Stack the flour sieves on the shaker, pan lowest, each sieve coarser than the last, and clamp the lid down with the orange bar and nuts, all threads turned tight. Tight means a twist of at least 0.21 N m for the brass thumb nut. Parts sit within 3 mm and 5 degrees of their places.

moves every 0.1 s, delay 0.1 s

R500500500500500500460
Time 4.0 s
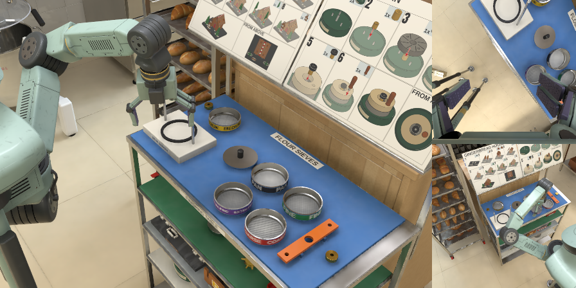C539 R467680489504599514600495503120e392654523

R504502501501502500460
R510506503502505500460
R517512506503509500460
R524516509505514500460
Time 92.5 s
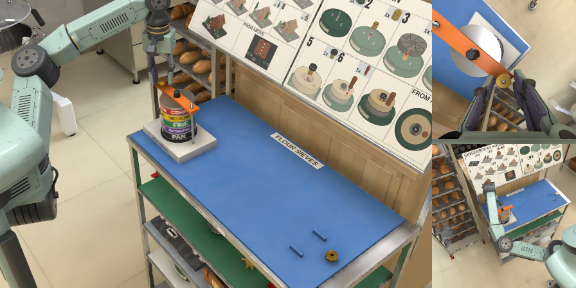C539 R459695565500600500401500510037e382666529

R501500500500444500500
R500500500500444500500
R500500500500444499500e498486492
R499500500500443499500e498491495
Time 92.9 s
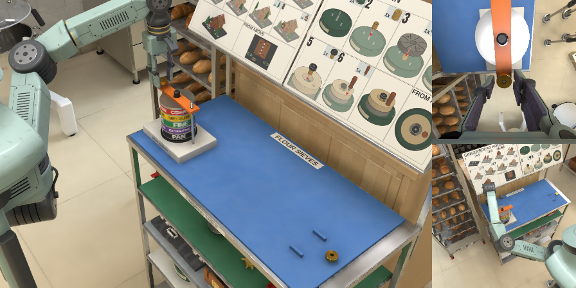C539 R459695565499600500418500443037e382661527

R500499500500443500500e499497498
R500500500500444500500e500499499
R500500500500443500500e500501501
R500500500500444500500
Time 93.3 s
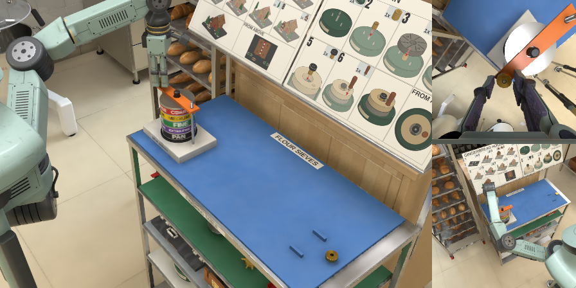C539 R459694565500600500487500401037e382659525

R501500500500445500500e500502501
R500500500500443500500
R500500500500443500500e500501500
R499499500500443500500e500500500
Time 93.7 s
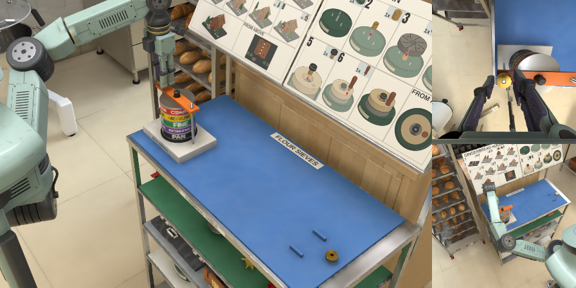C539 R459695565500600500571500429037e382659525

R500500500500444500500e500504502
R500500500500444500500e500502501
R500501500500444500500e500499499
R500500500500442500500e500501500
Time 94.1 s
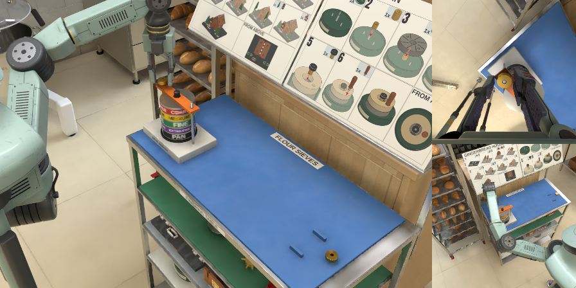C539 R459694565500600500600500494037e382659526

R500500500500442500500
R500500500500443500500e500501501
R500500500500444500500e500500501
R500500500500443500500
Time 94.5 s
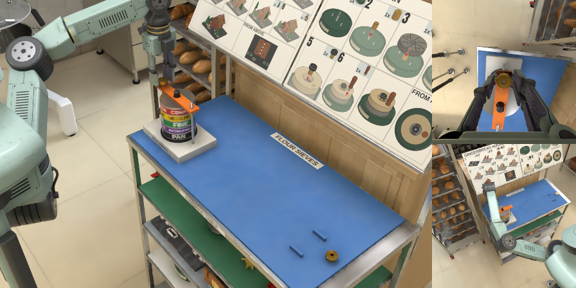C539 R459694565500600500572500569037e382659525

R500500500500448500500
R500500499500466500500
R500500500
R500500500500498500500
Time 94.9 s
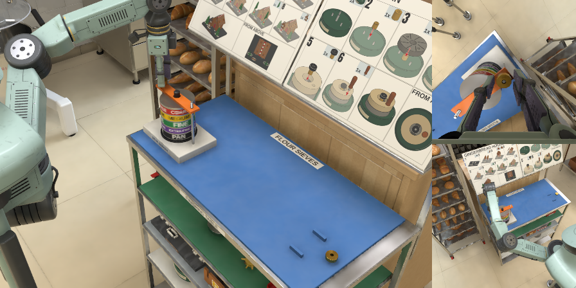C539 R459694565500600500503500600037e381656524

R500500500500500500463
hold
hold
hold
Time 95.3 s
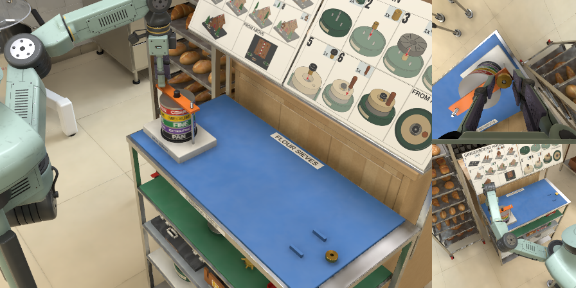C539 R459695565500600500498500600035e382656524

hold
hold
hold
hold
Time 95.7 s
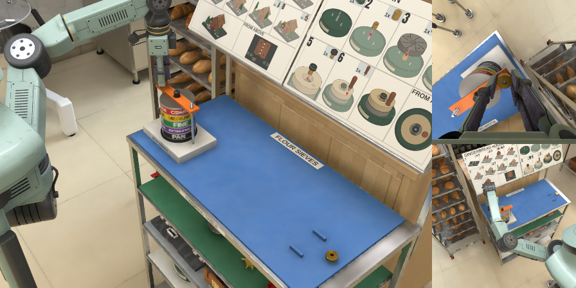C539 R459695564500600500498500600028e381656524

R500500501500523500500
R500500501500546500500
R500500501500556500500
R500500501500557500500
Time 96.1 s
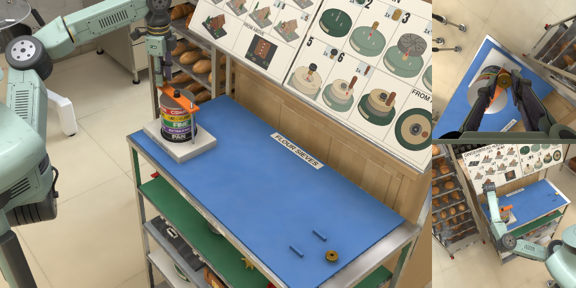C539 R459695565500600500539500592027e381658525

R501500501500557500500
R501500500500557500500
R501500500500558500500e503515508
R500500500500557500500
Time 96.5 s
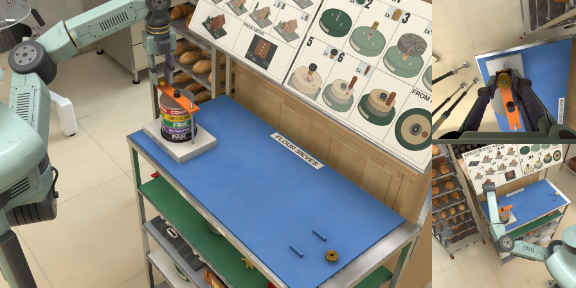C539 R459695565500600500594500534027e382663528

R500500500500557500500
R500500500499557500500
R501500500499557500500
R500500500500558500500e501500500
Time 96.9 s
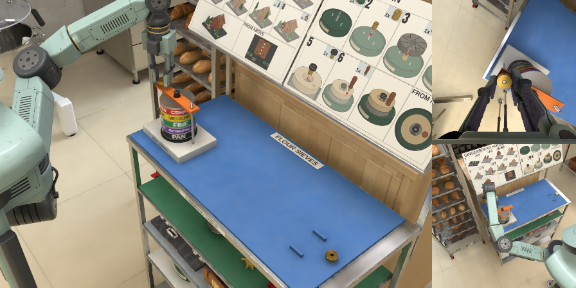C539 R459695565500600500589500454027e383668530

R500500499500557500500
R500500499500555500500e499501500
R500500499500556500500e499497499
R500500499500556500500
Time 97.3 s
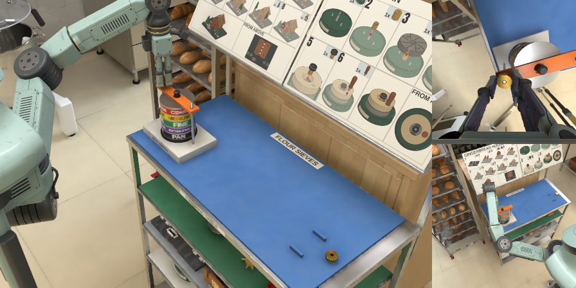C539 R459695565500600500535500406027e383669531

R500500499500557500500
R499500499500556501500e500498499
R499500499500556501500
R499500500500556500500e500502501
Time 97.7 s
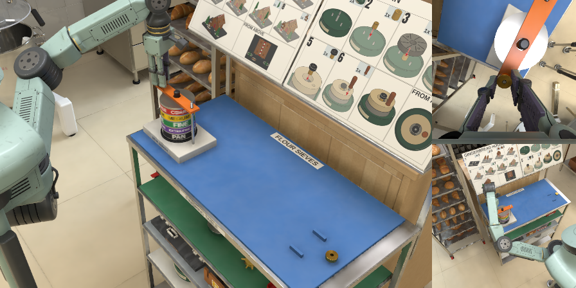C539 R459695565500600500447500415027e383669531

R499500500500558500500e499497499
R499500500500557500500
R499500500500557500500
R499500500500556501500e500498499
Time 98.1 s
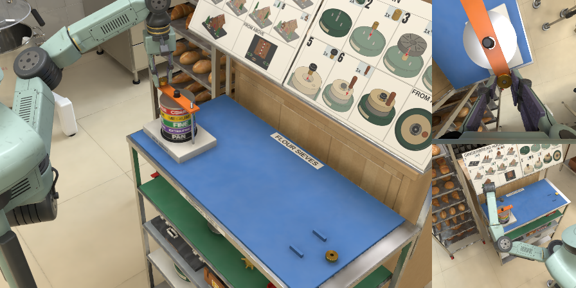C539 R459695565500600500402500482027e383669530

R499500500500557500500e499494498
R499500500500557500500
R499500501500557500500
R499500501500554500500
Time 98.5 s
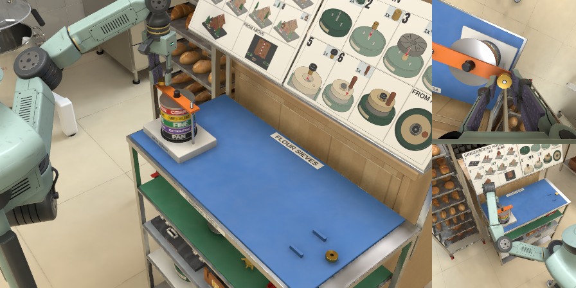C539 R459695564500600500420500560027e383669531

R500500501500534500500
hold
hold
R500500501501500500500
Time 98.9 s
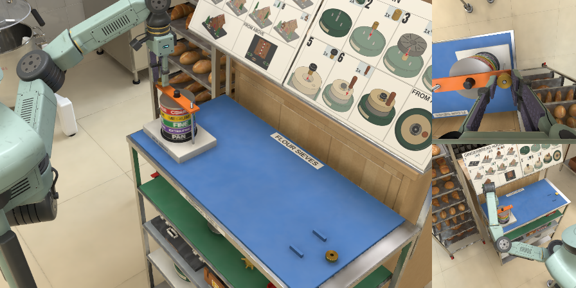C539 R459695564500600499450500587027e384671532

hold
hold
R500500501500499500510
hold
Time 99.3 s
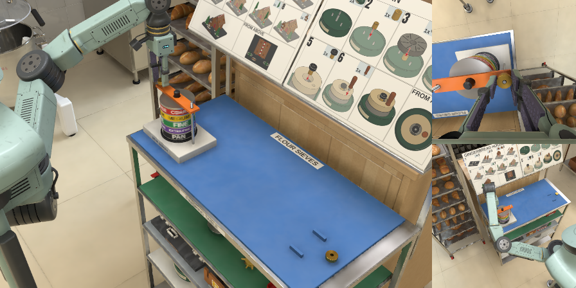C539 R459695564500600500451500587028e384672532

hold
hold
R500500500501496500500
R500500500500477500500
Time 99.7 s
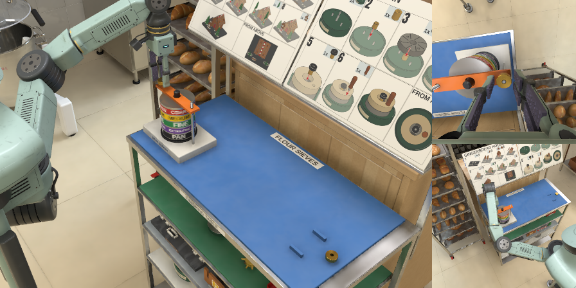C539 R459695565500600500450500586038e384671532

R500500500500457500500
R500499500500446500500
R500500500500444500500
R500500500500443500500
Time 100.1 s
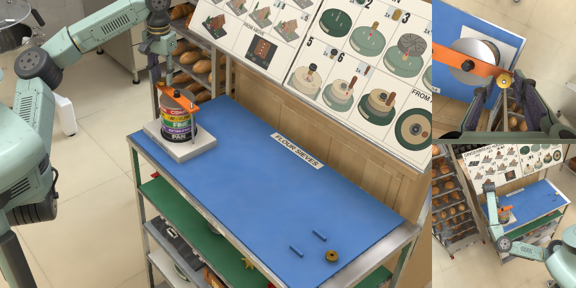C539 R459695565500600500414500551038e383669531

R500500500500444500500
R500500500500444500500
R499500500500444500500e497486493
R500500500500445499500
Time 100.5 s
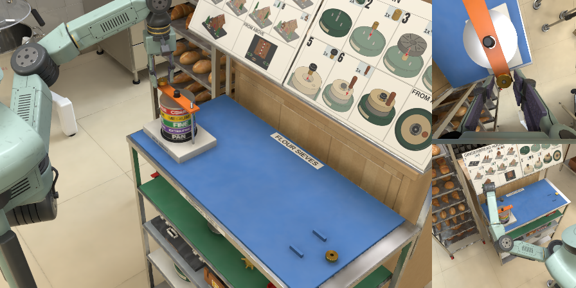C539 R459695565500600500408500461038e382665529

R500499500500444500500
R500500500500444500500
R500500500500443500500e499496498
R500500500500444500500
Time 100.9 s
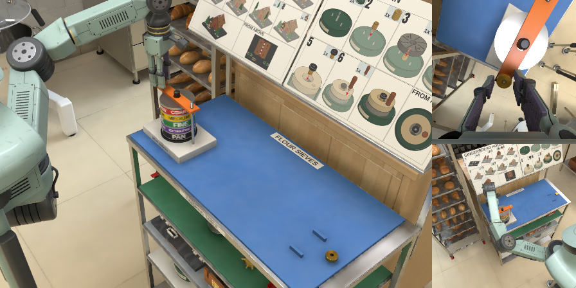C539 R459695565500600500466500406038e382659526

R500500500500444500500e500501500
R500499500501444500500e499502500
R500500500500444500500
R500500500500444500500e500501501
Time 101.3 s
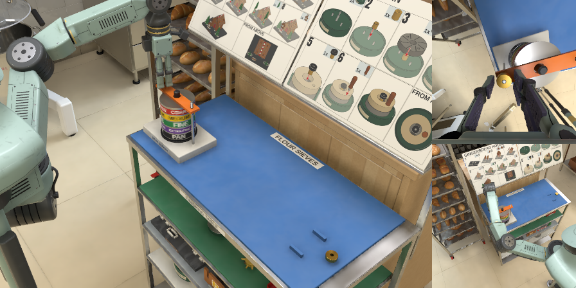C539 R459695565500600500545500411038e381659526

R500500500500443500500
R500501500500443500500e500503502
R500500500500443500500
R500500500500445500500e500501500
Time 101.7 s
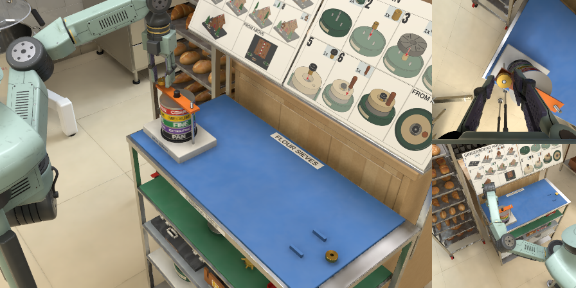C539 R459695565500600500596500473038e381659526

R500499500500445500500e500502501
R500500500500444500500e500500500
R500500500500443500500e500500500
R500500500500444500500
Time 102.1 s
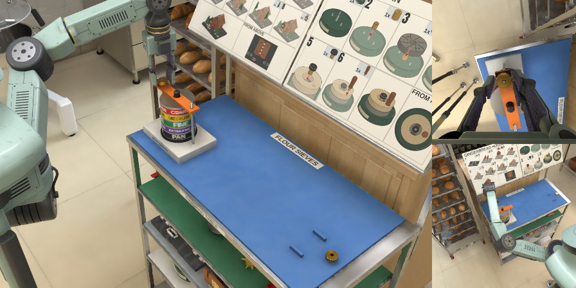C539 R459695565500600500590500543038e381659526

R500500500500443500500e500502501
R500500500500443500500
R500501500500448500500e500496498
R500500500500466500500
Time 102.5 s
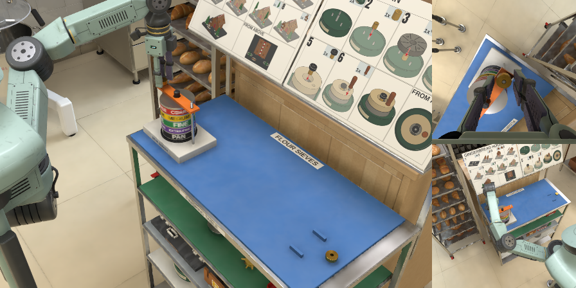C539 R459695565500600500531500595038e381659525

R500499500500487500500
hold
R500500500500500500462
hold
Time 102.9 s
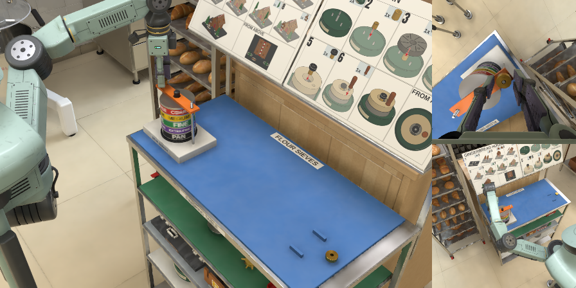C539 R459695565500600500501500600038e381657524

hold
hold
hold
hold
